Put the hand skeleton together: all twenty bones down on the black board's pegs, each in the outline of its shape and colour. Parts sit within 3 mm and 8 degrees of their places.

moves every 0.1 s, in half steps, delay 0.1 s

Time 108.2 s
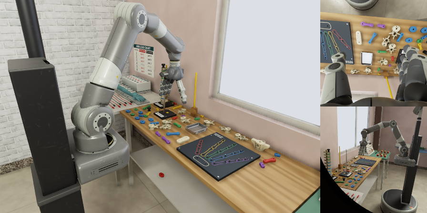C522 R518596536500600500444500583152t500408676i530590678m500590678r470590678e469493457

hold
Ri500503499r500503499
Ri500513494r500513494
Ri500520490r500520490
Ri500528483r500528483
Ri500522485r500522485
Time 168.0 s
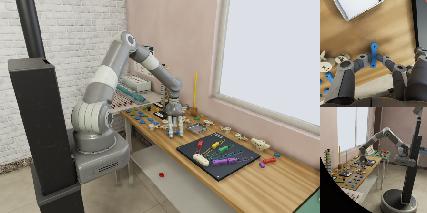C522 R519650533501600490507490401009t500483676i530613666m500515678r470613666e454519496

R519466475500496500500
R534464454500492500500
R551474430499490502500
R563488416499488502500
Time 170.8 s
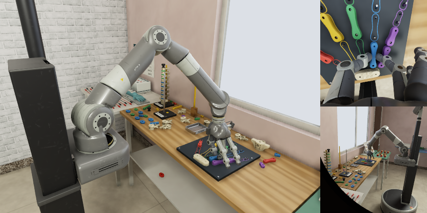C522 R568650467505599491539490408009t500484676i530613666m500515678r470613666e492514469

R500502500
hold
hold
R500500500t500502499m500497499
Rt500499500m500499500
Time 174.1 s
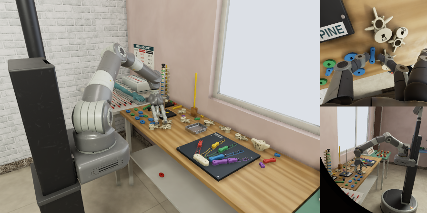C522 R491649572503599488528488405021t500477676i530625657m500521678r470625657e441534507

hold
hold
hold
hold
R501508498
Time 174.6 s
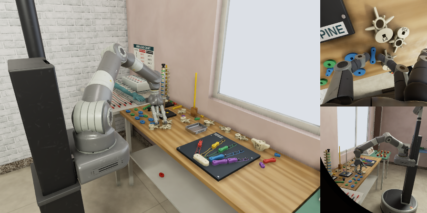C522 R491649572503599488528488405021t500477676i530625657m500521678r470625657e441534507

R502518496
R500520496
R499516497t500505500m500495500
R500508500t500506500m500494500
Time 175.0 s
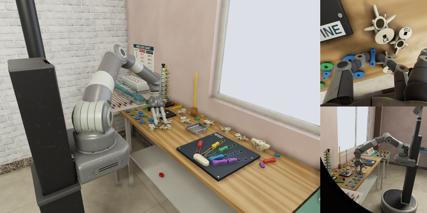C522 R491653571503599488528488405019t500477676i530625657m500520678r470625657e441536507

R502504501t500506500
Rt500506500m500494500
Rt500506500m500494500
Rt500502499m500497499
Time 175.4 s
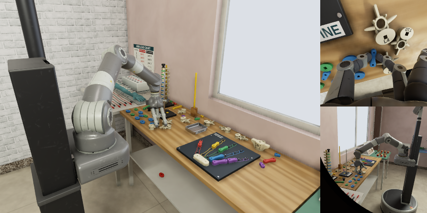C522 R491654571503599489528488405008t500483677i530625657m500515679r470625657e441536507

Rt500503498i500498502m500496497r500498502
Ri500496504r500496504
Ri500495504r500495504
R500496500t500502499i500496503m500496499r500496503
R500490500i500497503r500497503
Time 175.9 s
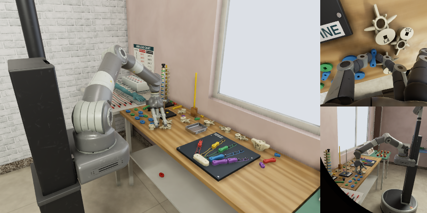C522 R491654571503599488528488405008t500484676i530620661m500515678r470620661e441536507

R500484500i500495504r500495504
R498482499
R500486500i500497502m500495498r500498502
R500494500r500499501
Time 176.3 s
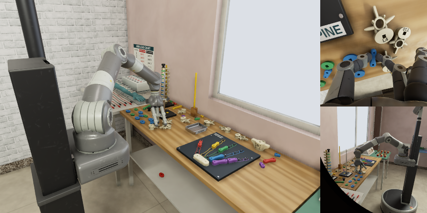C522 R491651571503599489528488405008t500483676i530615665m500515678r470615665e441534507

Ri500499501
Ri500498501r500502498
R500498500
R503488497
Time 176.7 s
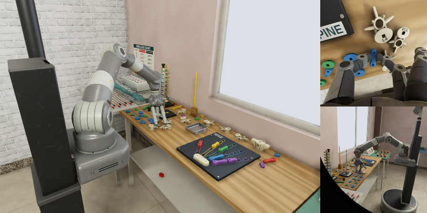C522 R491650571503599488528488405008t500483676i530613666m500515678r470616665e441534507

R508478490r500498502
R523468475r500496503
R544464457r500497502
R565474436500498500500r500501499
